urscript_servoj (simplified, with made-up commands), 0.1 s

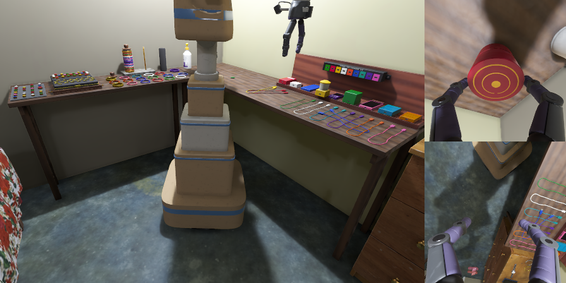R joints 123 55 -112 128 -83 17 110, 307 -338 1033, 0 0 -100, 64 77 0, 89, tips 0 -53 146, 0 53 146. L joints 87 120 -131 79 -37 3 31, -2 732 822, 7 19 -98, -93 38 1, 95, tips 0 57 146, 0 -54 147. Torso joints 547. Base. Camera 37 -1197 1142, 0 87 -49, 100 1 3
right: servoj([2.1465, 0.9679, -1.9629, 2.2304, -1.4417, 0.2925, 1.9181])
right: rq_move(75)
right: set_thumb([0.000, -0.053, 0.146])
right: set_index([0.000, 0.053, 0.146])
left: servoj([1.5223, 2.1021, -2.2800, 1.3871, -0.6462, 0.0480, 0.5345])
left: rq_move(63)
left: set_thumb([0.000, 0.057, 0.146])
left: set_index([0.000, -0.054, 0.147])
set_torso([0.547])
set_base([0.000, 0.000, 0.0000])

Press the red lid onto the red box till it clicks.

right: rq_move(74)
left: servoj([1.5307, 2.0975, -2.2931, 1.3796, -0.6411, 0.0502, 0.5340])
left: rq_move(93)
left: set_thumb([0.000, 0.052, 0.147])
left: set_index([0.000, -0.047, 0.147])
set_base([0.000, 0.000, 0.0004])
